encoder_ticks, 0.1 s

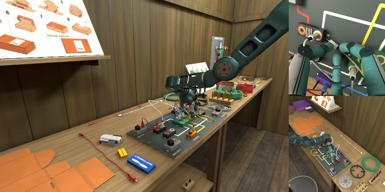R joints -4 34 45 -55 -102 -69, 502 -105 43, -11 -32 -94, 28 90 -33, 17, tips 0 -17 153, 13 7 152, -16 9 152. Torso joints 733. Base. Camera 83 689 396, 69 -68 -27, -71 -71 -3
2005,2434,2555,1423,885,1259,17,0,-17,153,13,7,152,-16,9,152,733,0,0,2048

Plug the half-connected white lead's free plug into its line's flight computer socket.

2008,2437,2514,1425,909,1292,17,0,-17,153,14,8,153,-15,9,152,733,0,0,2048
